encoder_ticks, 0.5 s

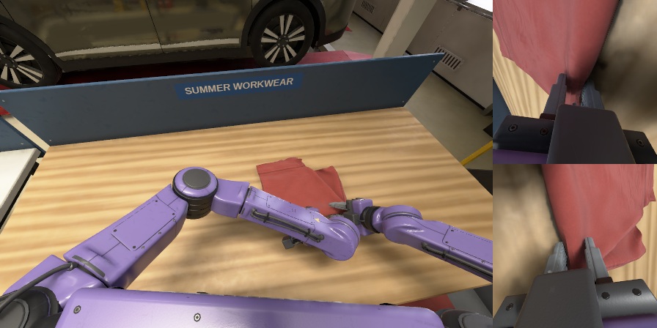R joints 45 96 98 135 -119 -30 -44, 391 -280 847, 48 35 -80, 81 17 56, 30. L joints 71 -19 75 83 -81 -136 80, 357 -129 845, 50 32 -80, -81 -16 -57, 26. Torso joints 764. Base. Head 3 54. Camera 118 4 1470, 58 3 -81, 5 -100 0
2561,3144,3162,3580,689,1709,1549,30,2850,1835,2897,2989,1131,503,2962,26,764,0,0,2048,2081,2667

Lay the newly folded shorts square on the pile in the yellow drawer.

2565,3129,3164,3569,689,1705,1551,20,2841,1840,2905,2980,1118,499,2954,18,764,0,0,2048,2080,2667
